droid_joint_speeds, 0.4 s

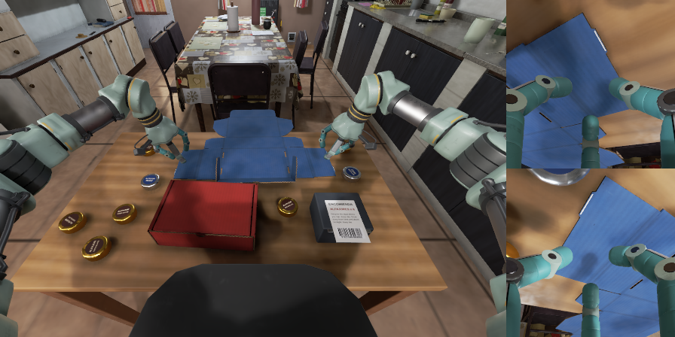R joints 84 36 -80 63 -118 96 84, 650 -261 58, 13 22 -97, -7 97 22, 40, tips 0 -28 146, 24 14 146, -24 14 147. L joints 82 38 -77 72 -122 97 93, 632 248 55, 14 -22 -97, 0 98 -22, 41, tips 0 28 147, 25 -14 147, -25 -14 146. Torso joints 259. Base. Head 0 45. Camera 108 0 517, 70 0 -71, 0 -100 0

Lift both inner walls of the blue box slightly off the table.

[-0.01, 0.01, 0.00, 0.00, 0.01, -0.02, 0.00, 0.72, 0.000, 0.000, 0.000, 0.000, 0.000, 0.000, 0.000, 0.000, 0.000, -0.02, 0.01, 0.01, -0.01, 0.02, -0.02, -0.02, 0.71, 0.000, 0.000, 0.000, 0.000, 0.000, 0.000, 0.000, 0.000, 0.000, 0.000, 0.000, 0.000, 0.000, 0.00, 0.00]
